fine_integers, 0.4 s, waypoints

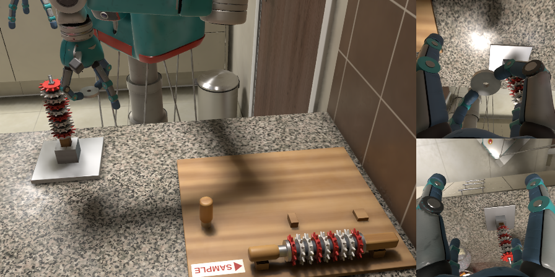R 350 60 1178, 0 0 -100, 0 100 0, 126, tips 0 -73 123, 72 0 123, 0 72 123, -72 0 123. L 429 402 1125, -1 0 -100, 99 16 -1, 34, tips 0 24 111, 75 0 122, 0 -23 111, -81 0 120. Base. Camera 800 1115 1568, -57 -57 -59, -70 71 0
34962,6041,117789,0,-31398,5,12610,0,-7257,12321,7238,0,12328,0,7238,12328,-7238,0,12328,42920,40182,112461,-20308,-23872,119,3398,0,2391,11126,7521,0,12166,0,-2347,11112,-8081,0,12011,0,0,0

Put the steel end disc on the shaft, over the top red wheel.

34968,6020,117790,4,-31402,-11,12610,0,-7253,12323,7235,0,12329,0,7235,12329,-7235,0,12329,44789,30759,115158,-20919,-23414,101,1968,0,1514,10655,7514,0,12167,0,-1016,10371,-8542,0,11779,102,15,1
